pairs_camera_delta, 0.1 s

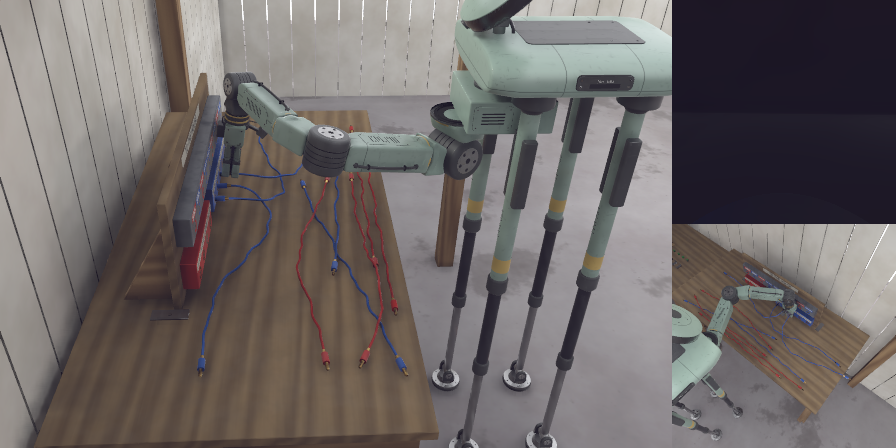R -289 -150 1786, -19 82 54, -6 -56 83, 13. Base. Camera 938, 1 -83 -56

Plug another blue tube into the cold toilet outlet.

position x=+2 y=+1 z=+1 rotation rx=+0.2 ry=+0.3 rz=-0.4 grip=+15 | base forward=+0 left=+0 turn_left=+0.0
